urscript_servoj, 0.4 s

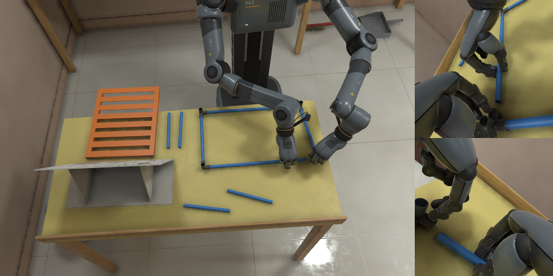R joints 49 11 -46 72 14 -75 57, 684 14 796, 0 2 -100, 100 -4 0, 7, tips 16 31 124, 24 54 124, 6 55 124, -14 43 56. L joints 55 40 -45 73 82 -63 -31, 689 131 816, 0 0 -100, -48 88 0, 25, tips 17 -26 124, 25 -67 125, 6 -67 125, -13 -40 66. Torso joints 568. Base. Camera 1275 -282 2051, -51 -1 -86, 9 99 -6
servoj([0.8604, 0.1986, -0.8031, 1.2562, 0.2419, -1.3038, 0.9920]) # right
rq_move(236) # right
set_thumb([0.016, 0.031, 0.124]) # right
set_index([0.024, 0.054, 0.124]) # right
set_middle([0.006, 0.055, 0.124]) # right
set_ring([-0.014, 0.043, 0.056]) # right
servoj([0.9551, 0.6972, -0.7783, 1.2708, 1.4322, -1.0933, -0.5455]) # left
rq_move(190) # left
set_thumb([0.017, -0.026, 0.124]) # left
set_index([0.025, -0.067, 0.125]) # left
set_middle([0.006, -0.067, 0.125]) # left
set_ring([-0.013, -0.040, 0.066]) # left
set_torso([0.568])
set_base([0.000, 0.000, 0.0000])

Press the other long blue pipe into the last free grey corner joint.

servoj([0.8584, 0.1969, -0.8083, 1.2407, 0.2389, -1.2909, 0.9943]) # right
rq_move(255) # right
set_thumb([0.019, 0.051, 0.117]) # right
set_index([0.023, 0.044, 0.121]) # right
set_middle([0.006, 0.047, 0.120]) # right
set_ring([-0.013, 0.043, 0.057]) # right
servoj([0.9591, 0.6915, -0.7791, 1.2581, 1.4346, -1.0943, -0.5514]) # left
rq_move(255) # left
set_thumb([0.017, -0.035, 0.124]) # left
set_index([0.024, -0.058, 0.125]) # left
set_middle([0.006, -0.057, 0.125]) # left
set_ring([-0.013, -0.041, 0.066]) # left
set_base([0.000, 0.000, 0.0003])
